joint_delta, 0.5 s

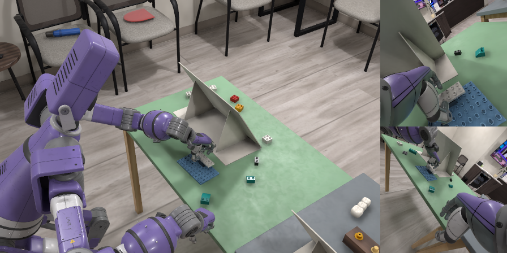R joints 119 95 -84 115 105 -54 -25, 447 -358 831, 0 0 -100, 77 64 0, 36, tips 15 21 124, 24 73 126, 6 72 125, -10 40 66. L joints 88 14 -54 97 15 -101 70, 602 27 757, 2 -5 -100, -95 -31 0, 20, tips 17 -23 106, 17 -71 107, 6 -44 74, -10 -40 66. Torso joints 263. Base. Camera 196 -1059 1913, 23 72 -65, 95 -31 -1

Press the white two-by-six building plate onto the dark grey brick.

R500500500500500500500501t500500500i500500500m500501500r500500499 L519487494478503479485491t500495500i500509500m500500500r500500501 B500500500
